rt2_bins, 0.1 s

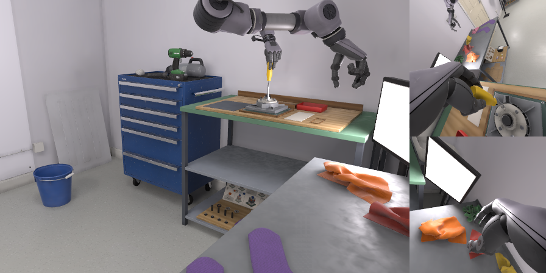R 380 -400 1120, 0 0 -100, 98 -18 0, 41, tips 15 19 124, 23 75 126, 5 75 125, -11 40 66, -27 38 59. L 411 380 1108, 5 1 -100, 1 100 1, 20, tips 15 -28 124, 22 -64 125, 5 -62 125, -12 -43 56, -28 -40 50. Base. Camera -207 -1330 1243, 15 95 -29, 99 -15 1

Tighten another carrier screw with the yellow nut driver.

0 128 128 128 128 128 128 144 128 128 128 128 128 128 128 128 128 128 128 128 128 128 128 128 128 127 129 129 174 242 128 128 128 128 128 128 128 128 128 128 128 128 128 128 128 128 128 128
